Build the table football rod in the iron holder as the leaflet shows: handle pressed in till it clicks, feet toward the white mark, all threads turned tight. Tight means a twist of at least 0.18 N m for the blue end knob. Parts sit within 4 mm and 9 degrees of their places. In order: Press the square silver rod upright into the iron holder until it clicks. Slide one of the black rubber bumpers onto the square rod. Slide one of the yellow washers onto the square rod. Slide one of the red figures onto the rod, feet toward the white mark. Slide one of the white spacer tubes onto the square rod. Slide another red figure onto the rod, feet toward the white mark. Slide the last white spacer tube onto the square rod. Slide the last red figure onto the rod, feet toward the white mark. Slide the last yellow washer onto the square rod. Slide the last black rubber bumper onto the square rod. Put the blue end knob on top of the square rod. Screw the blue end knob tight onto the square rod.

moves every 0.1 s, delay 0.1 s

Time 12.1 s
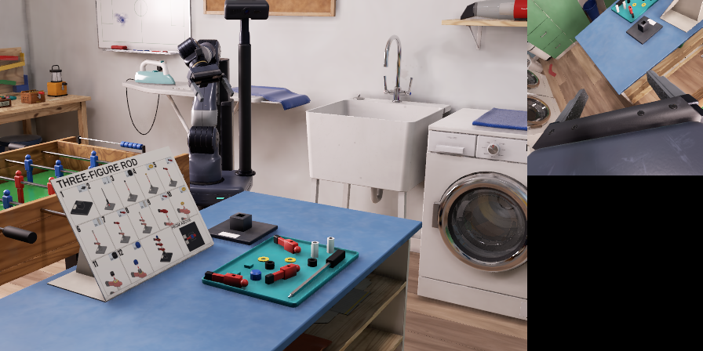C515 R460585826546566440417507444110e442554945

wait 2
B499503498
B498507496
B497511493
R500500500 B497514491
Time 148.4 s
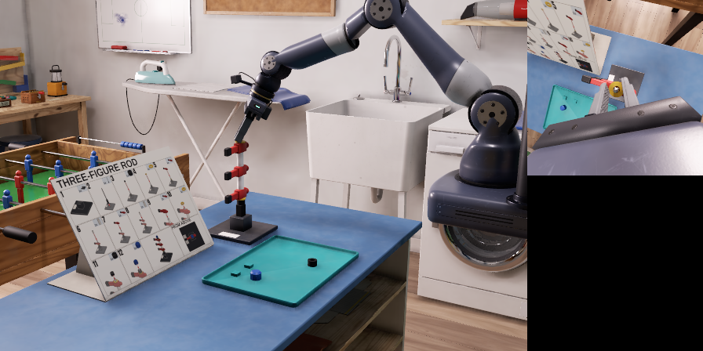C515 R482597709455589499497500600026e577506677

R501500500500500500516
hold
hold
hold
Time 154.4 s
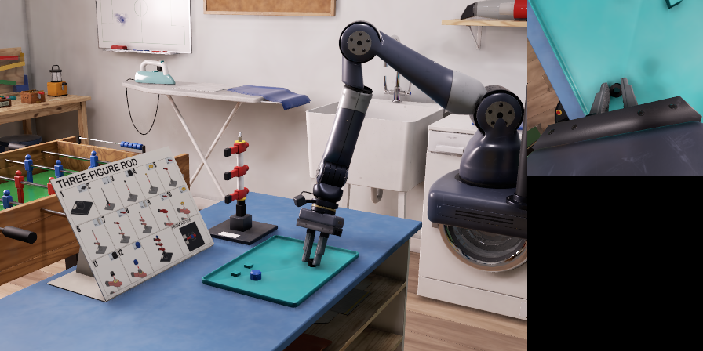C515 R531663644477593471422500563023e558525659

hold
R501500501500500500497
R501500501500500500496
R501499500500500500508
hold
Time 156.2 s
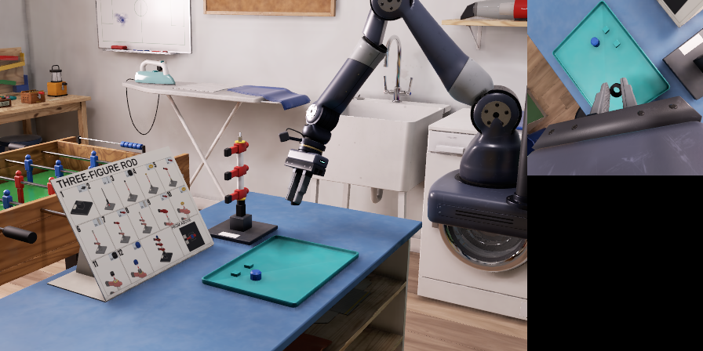C515 R518625662467589469442506581022e578501666

R477461535499512500500
R477463537500513499500
R476466538501513498500
R475467540502514498500
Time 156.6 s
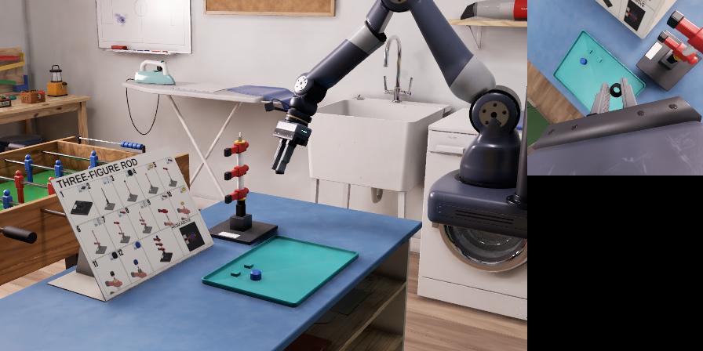C515 R508609677463589475459508591022e584496669

R475470540502514498500
R476472539503514498500
R477475538504514498500
R481480532504512499500
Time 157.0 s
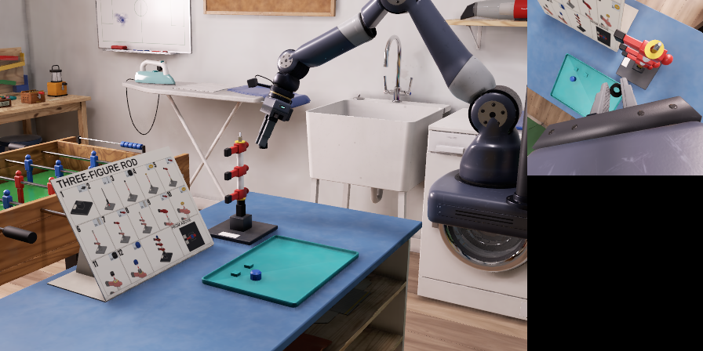C515 R497596695462592486479506598022e584497672

R484483528503511499500
R488487521503509499500
R492491515502506500500
R495493510501504500500
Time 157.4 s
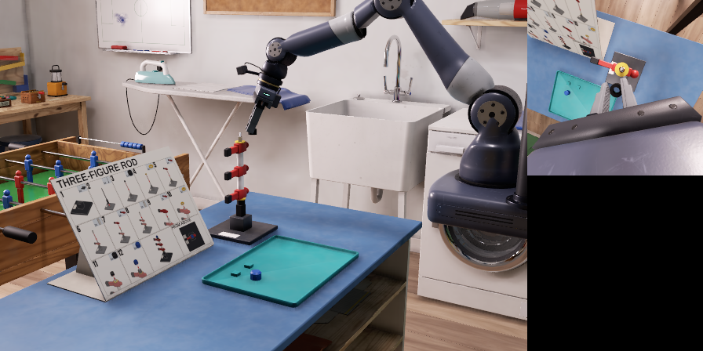C515 R490590706463593496493501600022e582500674

R497496506501502500500
hold
R501499500
hold
hold
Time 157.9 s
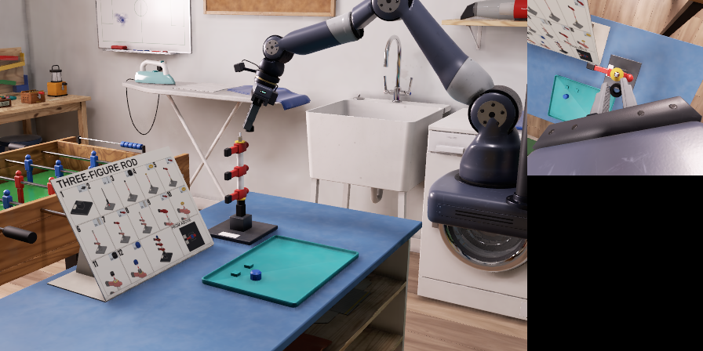C515 R489589708463593498496500600022e581501675

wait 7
R496499500
R489499501
R486500502
R486502502
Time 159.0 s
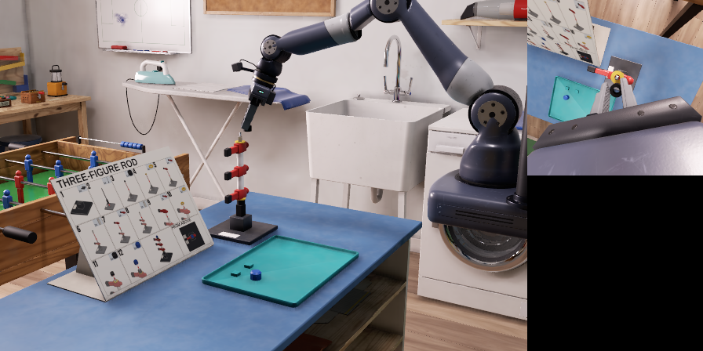C515 R486589708463593498496500600022e579503675

R492504501
R498507500
R501507500
R502508500
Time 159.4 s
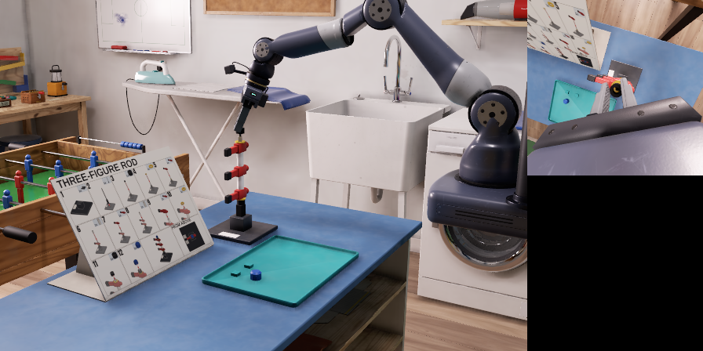C515 R482591709463593498496500600022e576507676

R502507500
R501505500
hold
hold
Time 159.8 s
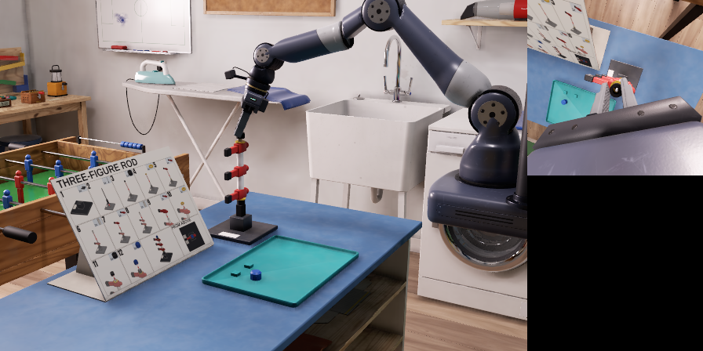C515 R482594709463593498496500600022e575508676

hold
R502501500
R502504500
R501504500500500500508
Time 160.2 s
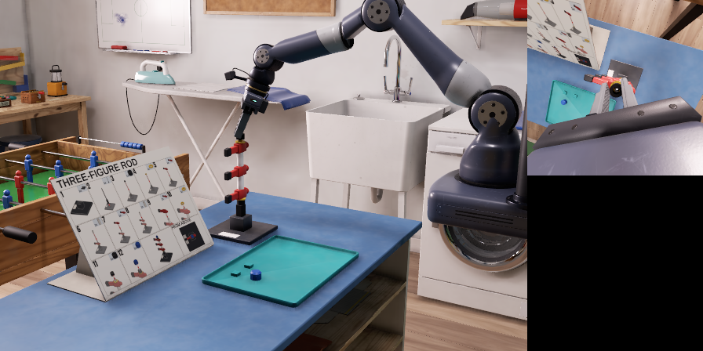C515 R482595709463593498496500600023e575508677

R501503500
hold
hold
hold
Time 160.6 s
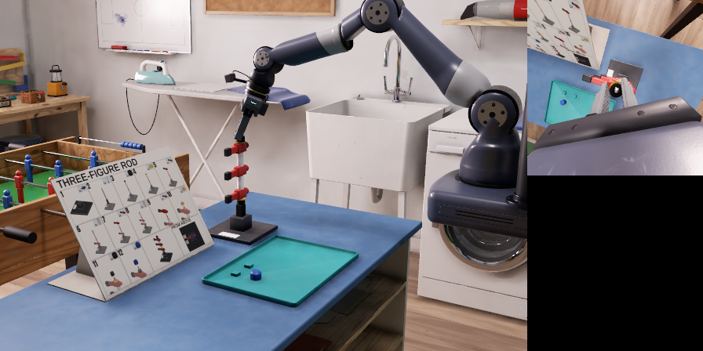C515 R482596709463593498496500600023e575508677

hold
hold
R501499500500500500514
hold
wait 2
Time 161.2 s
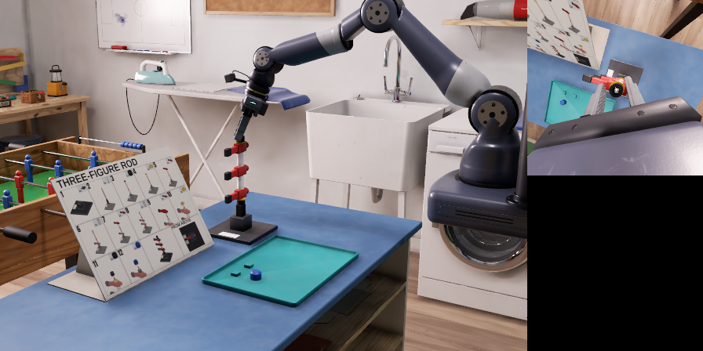C515 R482596709463593498496500600037e575509677

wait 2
R508493500
R515486500
R522480499
R526480494499498500500
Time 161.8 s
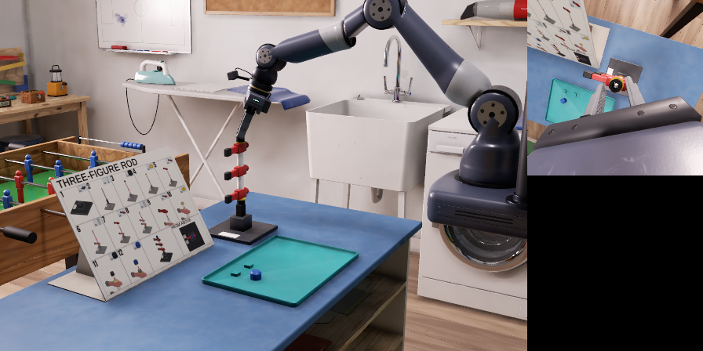C515 R485594709463593498496500600037e577505676

R523494480498494500500
R518511466496490500505
R509525458496489500500
R504530457496489501500
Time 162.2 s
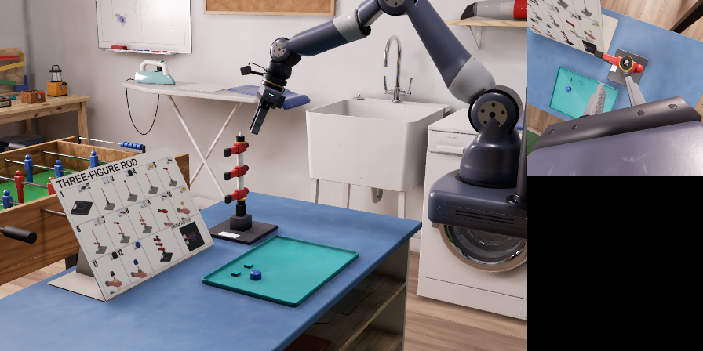C515 R494592700463593492488503599042e584498673

R502533456496489501500
R502535455496489501500
R502534456497490501500
R502534456498490502500
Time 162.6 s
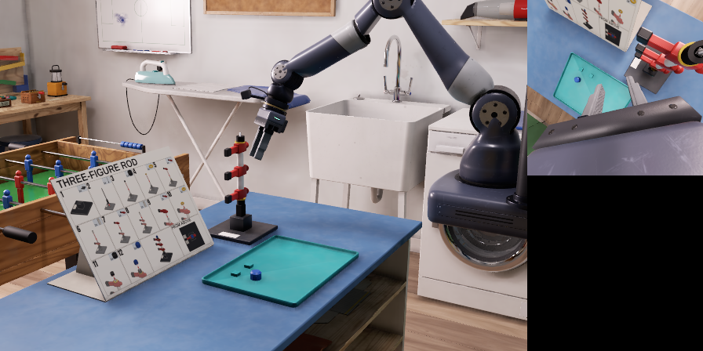C515 R495606681464591481472508596042e579501669

R502533456498490502500
R502534457499490502500
R502533458500490502500
R502533457500490502500
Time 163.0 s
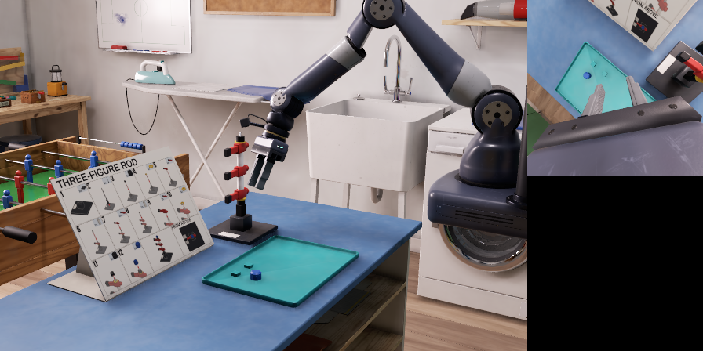C515 R495621662465590474457510590042e572506663

R502533457501490502500
R502533458501490503500
R502533459501490503500
R502529463502492503500
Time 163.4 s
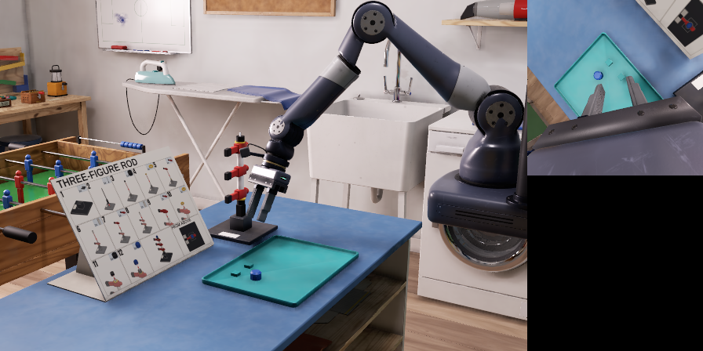C515 R496636643467589470444507582042e564515655

R502525468502493503500
R502521473502494502500
R501514481502495502500
R500510487501497502500
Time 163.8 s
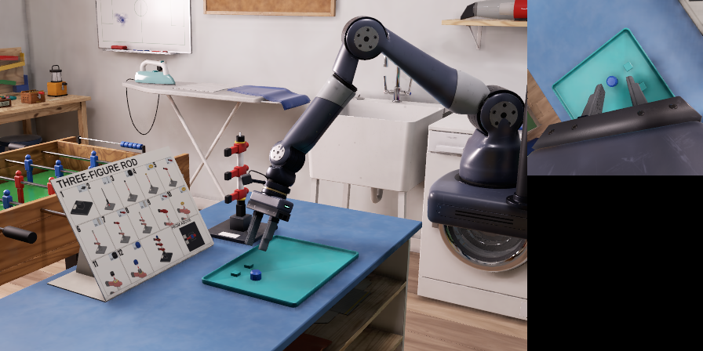C515 R496648629468589469435503576042e558523647

R501507491500498501500
R501503495500499501500
hold
hold
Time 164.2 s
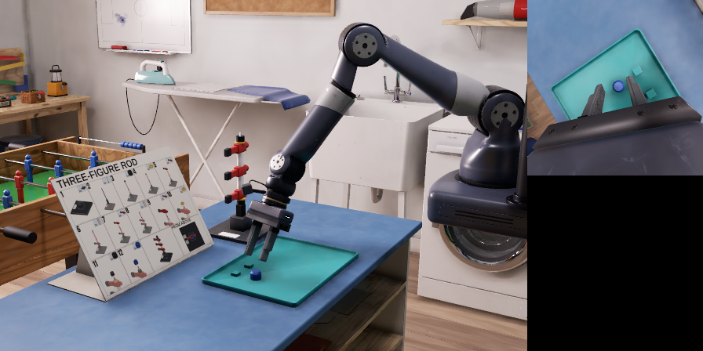C515 R496652624467589469432500573042e557526644

hold
R501499500
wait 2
R500506499500499500500
R499513499
R499517499
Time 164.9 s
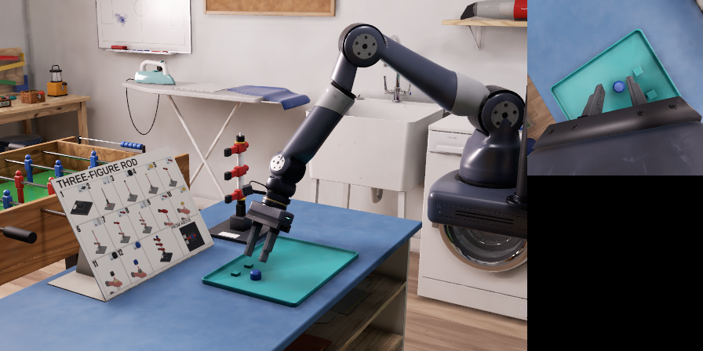C515 R496653624467589469432500573042e557527644

R499518500
R501516500
R501512501
R501508501
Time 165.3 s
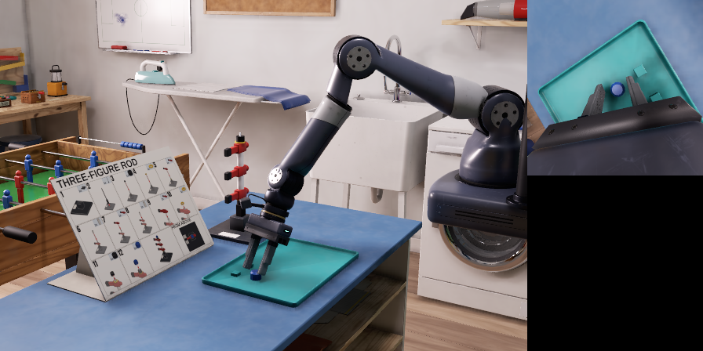C515 R495661624467589468431500573042e554534644

R501505500
hold
hold
hold
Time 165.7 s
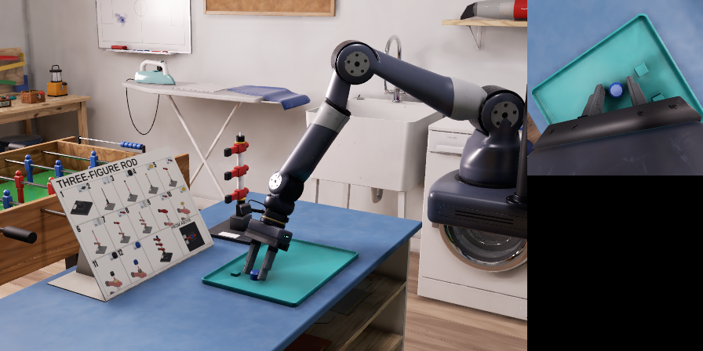C515 R495663624467589468431500573042e553536643

R501499501500500500476
hold
hold
hold
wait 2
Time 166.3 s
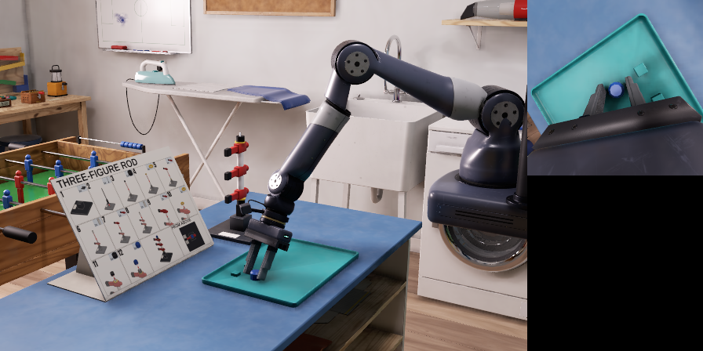C515 R495663624467589468431500573034e553536644

R501499500
hold
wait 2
R501490500
R502480501
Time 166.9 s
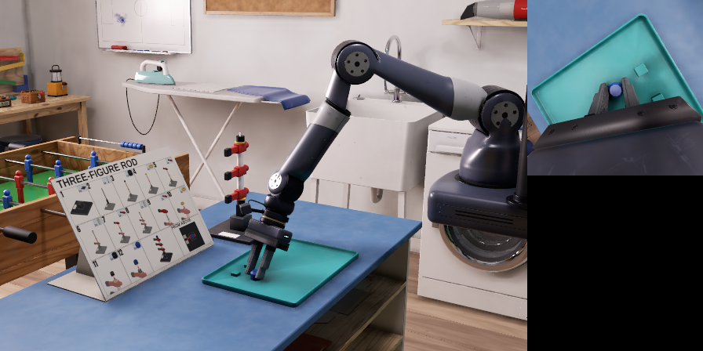C515 R495663624467589469431500573027e553536644

R503470505500502499500
R505465510500503498500
R509461519499505497500
R512462528498508496500
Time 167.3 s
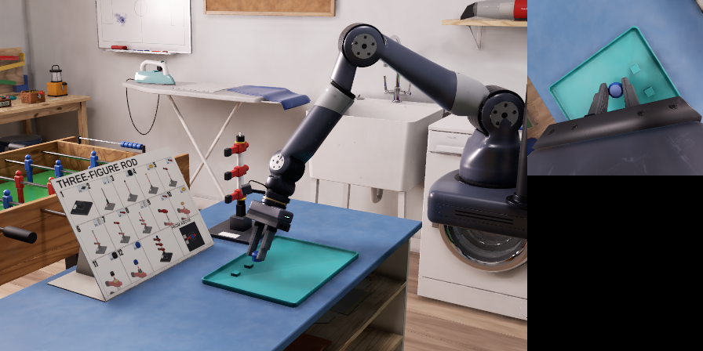C515 R496650627468590469434502575027e557526645

R515464536498511496500
R516466540498512495500
R515466542498513495500
R513467543499513496500
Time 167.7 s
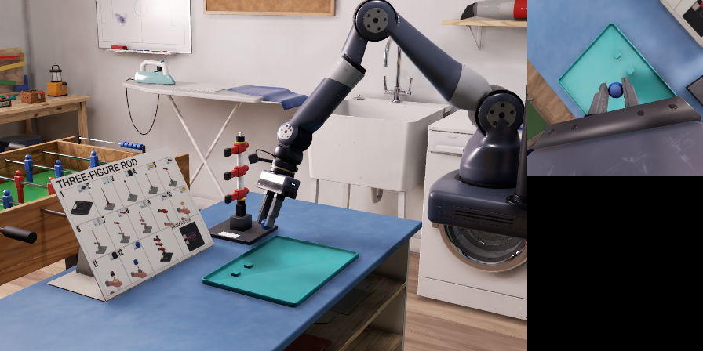C515 R502635642469591472447508585027e565512653

R509466545500514498500
R504467544500514499500
R499466545501514499500
R495467545501513500500
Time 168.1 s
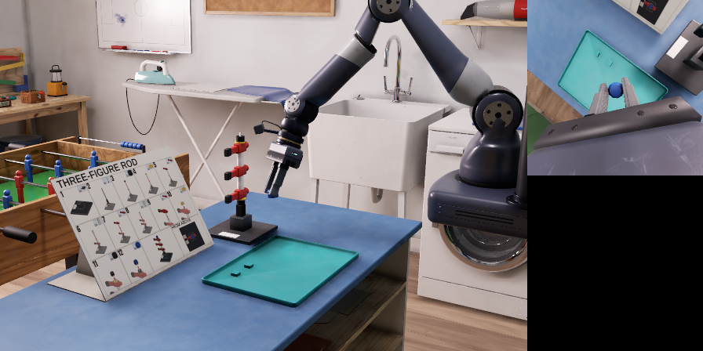C515 R505620661466591478466510594027e575502661

R491468545502513501500
R489468545502513502500
R486468545502513502500
R485469543503512502500
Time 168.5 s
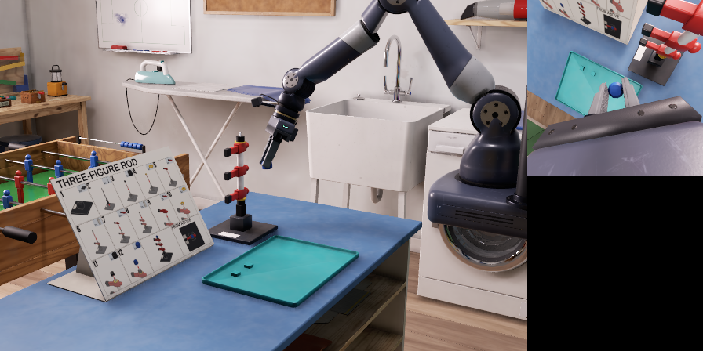C515 R500607681461591487485508599027e582497666

R484472541503511503500
R484473538503511503500
R486477533503509503500
R489481527503507503500
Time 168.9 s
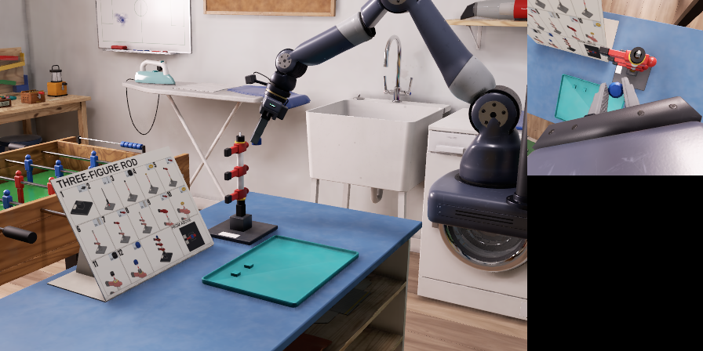C515 R493595698457590498502503600027e584497670

R493486520502506502500
R495490514501504501500
R497493509501503501500
R498495506
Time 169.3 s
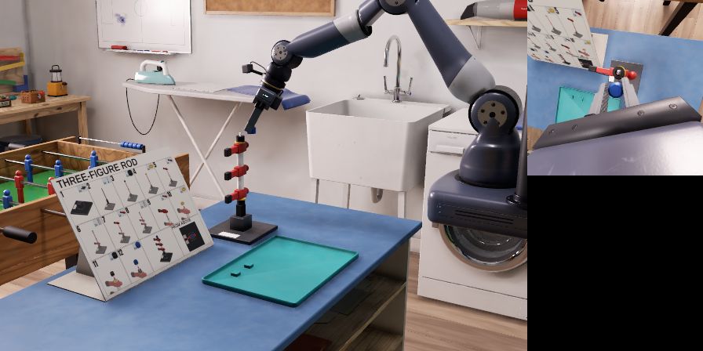C515 R489590706455589503509501600027e584498672

R500497502
hold
hold
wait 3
R496499501
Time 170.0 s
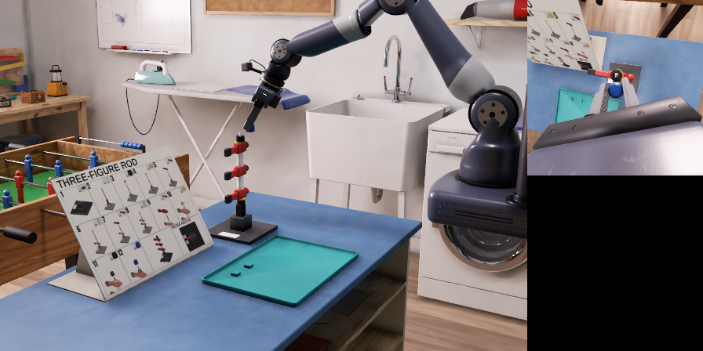C515 R489589707455589504510500599027e584498673

R490499503
R486501504501500499500
R486501503
R491503502
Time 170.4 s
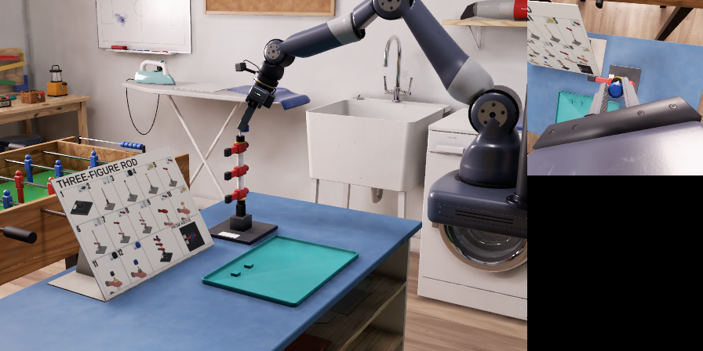C515 R484589709456589505510500599027e581501673

R497504501
R501504501
R501505500
R502507500
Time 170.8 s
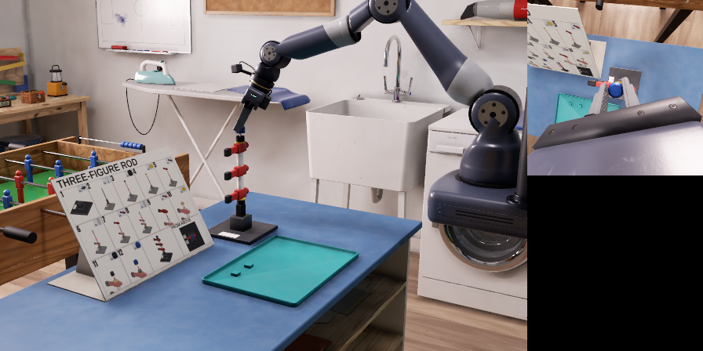C515 R482590709455589505510499599027e579503674

R502509500
R501507500
hold
hold
R501499500500500500500
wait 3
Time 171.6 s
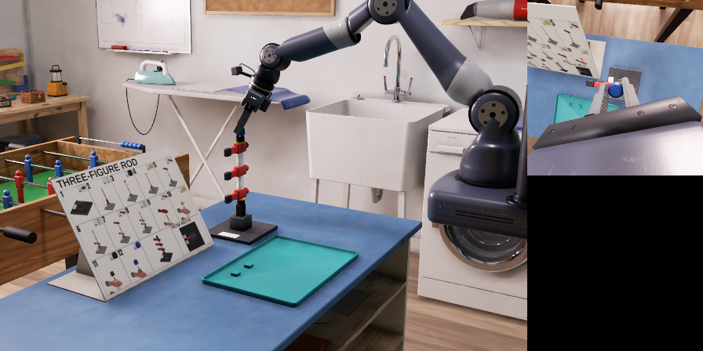C515 R482592709455589505510499599027e578503674

R501499500500500500515
hold
hold
hold
R502500499500500499500
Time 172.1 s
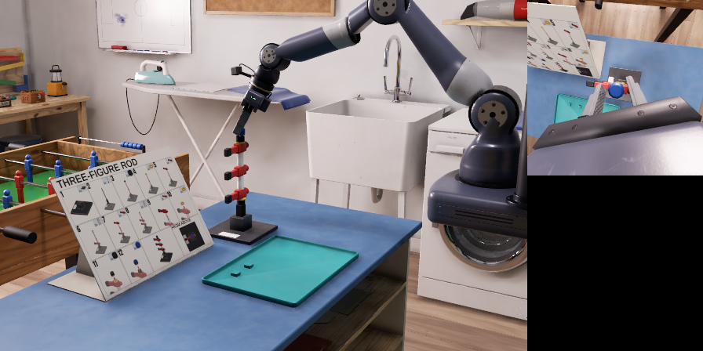C515 R482592709455589505510499599042e578503674

R502502499499500495500
R503502499499500491500
R503501500499500488500
R504500500498500486500
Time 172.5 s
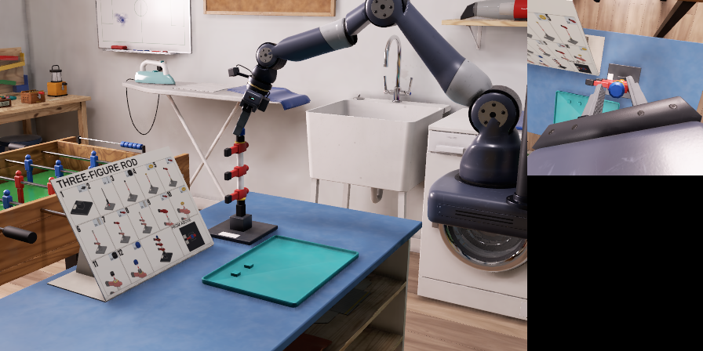C515 R482593709462592505510499599042e576505675

R504500500498500486500
R504499500498500486500
R504499499499500486500
R503499499499500486500
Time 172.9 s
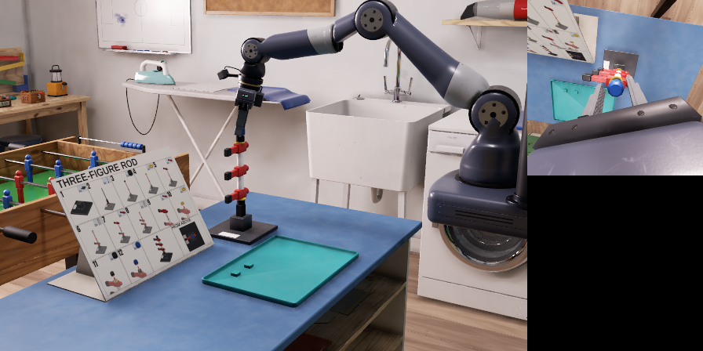C515 R484593709482598502510500599042e570514676

R503500500499500488500
R503500501499492492500
R502499500500471496500
R502499500500454499500
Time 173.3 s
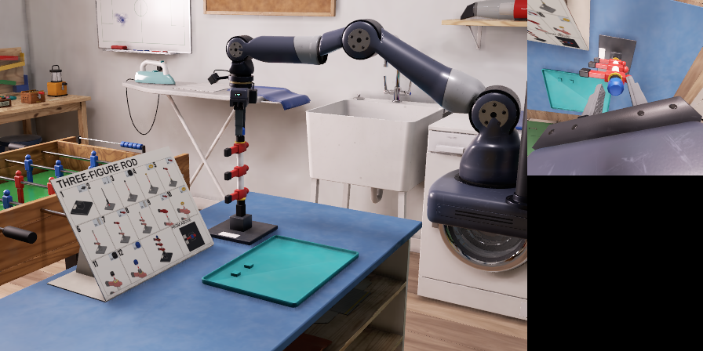C515 R484593709499600500505500600042e563526677

R502500500500448500500
R501499500501447500500
R501499500501447500500
R501499500500447500500
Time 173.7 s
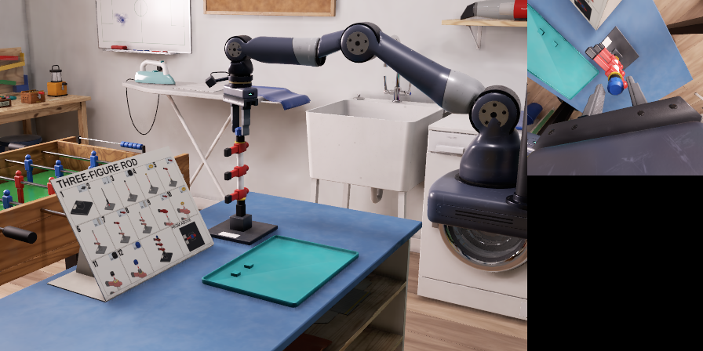C515 R484593709500600500437500577042e563527677

R502499500500446500500
R502499500500447500500
R501499500500446500500
R501500500500446500500
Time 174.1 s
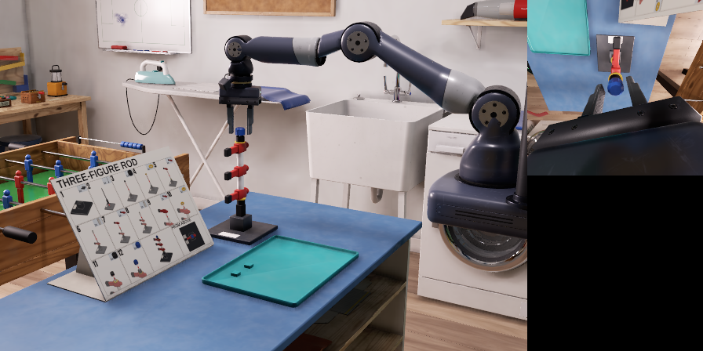C515 R484592709500600500400500509042e563526677

R501499500501447500500
R502498500501448500500
R502499500500447500500
R501500500500447500500
